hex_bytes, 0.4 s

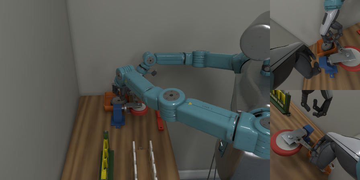R -8 760 1131, 7 99 -10, -97 5 -23, 2, tips 18 34 106, 19 58 109, 6 45 63. L -77 697 1011, 0 100 0, 50 0 -87, 4, tips 17 -33 106, 18 -61 108, 6 -43 74. Base. Camera 1745, 0 54 84, 100 0 0

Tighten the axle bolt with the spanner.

8567E982E800800800FFF800800800800800800800800800800800800800800800F55800800800800800800800800800800800800
